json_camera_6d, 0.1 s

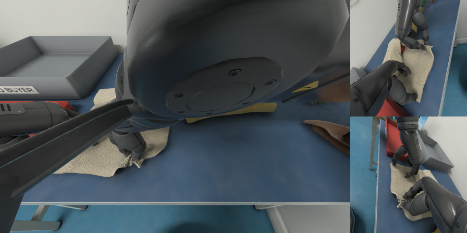R -81 61 232, 0 70 71, -82 -41 40, 1, tips 17 31 124, 24 48 125, 6 47 125, -10 43 56, -22 42 51. L -207 68 250, 0 66 75, -67 56 -49, 57, tips 15 -11 124, 24 -83 126, 6 -83 125, -10 -40 66, -21 -39 60. Base. Head 0 20. Camera 1033, 0 -66 -75
{"right": {"position": [-0.081, 0.061, 0.232], "rotation": [-0.574, 0.583, -0.575, -0.819, -0.411, 0.401], "gripper": 0.001, "thumb": [0.017, 0.031, 0.124], "index": [0.024, 0.048, 0.125], "middle": [0.006, 0.047, 0.125], "ring": [-0.010, 0.043, 0.056], "little": [-0.022, 0.042, 0.051]}, "left": {"position": [-0.207, 0.068, 0.250], "rotation": [0.747, 0.497, -0.442, -0.665, 0.562, -0.491], "gripper": 0.057, "thumb": [0.015, -0.011, 0.124], "index": [0.024, -0.083, 0.126], "middle": [0.006, -0.083, 0.125], "ring": [-0.010, -0.040, 0.066], "little": [-0.021, -0.039, 0.060]}, "base": [0.000, 0.000, 0.000], "head": [0.001, 0.348]}

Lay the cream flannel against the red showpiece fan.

{"right": {"position": [-0.081, 0.061, 0.232], "rotation": [-0.574, 0.583, -0.575, -0.819, -0.410, 0.401], "gripper": 0.000, "thumb": [0.019, 0.068, 0.107], "index": [0.018, 0.031, 0.116], "middle": [0.004, 0.031, 0.115], "ring": [-0.011, 0.043, 0.056], "little": [-0.022, 0.042, 0.051]}, "left": {"position": [-0.207, 0.071, 0.253], "rotation": [0.746, 0.498, -0.442, -0.665, 0.562, -0.491], "gripper": 0.057, "thumb": [0.015, -0.011, 0.124], "index": [0.024, -0.083, 0.126], "middle": [0.006, -0.083, 0.126], "ring": [-0.010, -0.040, 0.066], "little": [-0.021, -0.039, 0.060]}, "base": [0.000, 0.000, 0.000], "head": [0.000, 0.348]}
